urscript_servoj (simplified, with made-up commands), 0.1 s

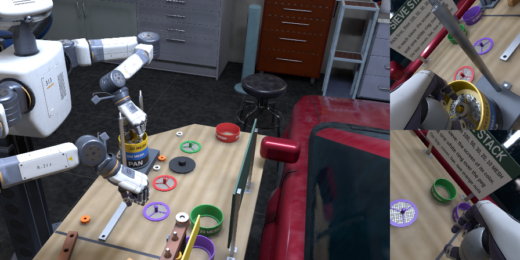R joints 87 82 -88 120 71 -57 32, 502 -342 153, 0 0 -100, 98 20 0, 11, tips 15 28 125, 15 66 125, 6 43 74, -10 40 66, -21 39 60. L joints 91 32 -97 135 49 -77 82, 396 10 131, -1 -1 -100, -88 47 0, 22, tips 16 -21 124, 15 -72 126, 6 -44 68, -10 -41 60, -22 -40 54. Torso joints 684. Base. Camera 766 -1144 917, -10 84 -53, 99 14 3
right: servoj([1.5131, 1.4289, -1.5282, 2.0888, 1.2390, -0.9899, 0.5515])
right: rq_move(226)
right: set_thumb([0.015, 0.028, 0.125])
right: set_index([0.015, 0.066, 0.125])
right: set_middle([0.006, 0.043, 0.074])
right: set_ring([-0.010, 0.040, 0.066])
right: set_little([-0.021, 0.039, 0.060])
left: servoj([1.5873, 0.5533, -1.6939, 2.3648, 0.8636, -1.3458, 1.4321])
left: rq_move(197)
left: set_thumb([0.016, -0.021, 0.124])
left: set_index([0.015, -0.072, 0.126])
left: set_middle([0.006, -0.044, 0.068])
left: set_ring([-0.010, -0.041, 0.060])
left: set_little([-0.022, -0.040, 0.054])
set_torso([0.684])
set_base([0.000, 0.000, 0.0000])

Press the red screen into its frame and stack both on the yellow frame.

right: set_index([0.016, 0.066, 0.125])
right: set_middle([0.006, 0.043, 0.075])
right: set_little([-0.021, 0.039, 0.059])
left: servoj([1.6302, 0.5544, -1.6454, 2.3513, 0.9483, -1.3437, 1.3875])
left: set_thumb([0.015, -0.022, 0.124])
left: set_middle([0.006, -0.044, 0.073])
left: set_ring([-0.010, -0.041, 0.062])
left: set_little([-0.022, -0.040, 0.056])
